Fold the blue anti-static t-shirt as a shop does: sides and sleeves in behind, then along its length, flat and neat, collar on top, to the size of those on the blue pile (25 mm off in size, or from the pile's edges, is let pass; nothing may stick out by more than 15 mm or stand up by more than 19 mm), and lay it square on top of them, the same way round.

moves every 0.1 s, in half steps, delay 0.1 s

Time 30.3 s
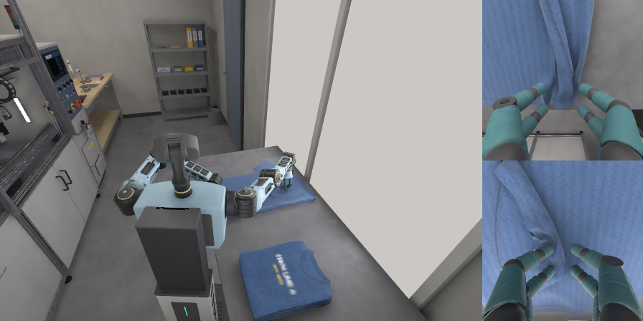C534 R575735536500600500473500596023t518480631i519519631m481519631r481481631e538667469 L468729470500600500527500404046t518531631i519469631m481469631r481531631e398646481

L498480498
L498480498
L498482498
L498486498
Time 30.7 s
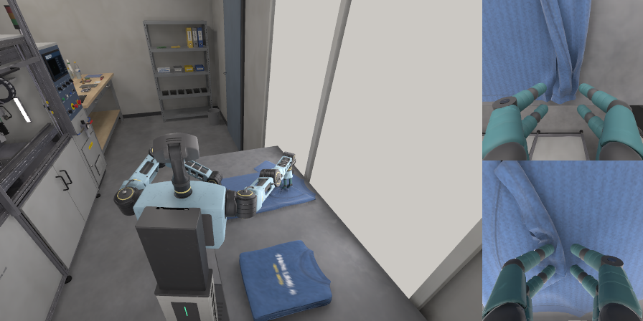C534 R575735536500600500473500596023t518480631i519519631m481519631r481481631e538667469 L468725470500600500526500404046t518531631i519469631m481469631r481531631e397644481

hold
hold
hold
R496498496504500500500e502524496
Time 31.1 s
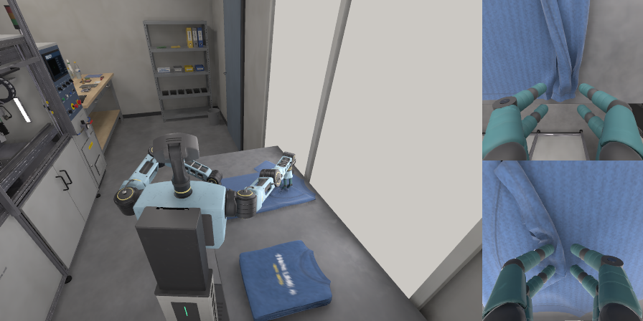C534 R575735536500600500473500596023t518480631i519519631m481519631r481481631e538667469 L468724470500600500526500404046t518531631i519469631m481469631r481531631e397643481

R496500498506500502500e507542482
R498502496510500504500e511560473
R496502494512500503500
R494500494514500503500
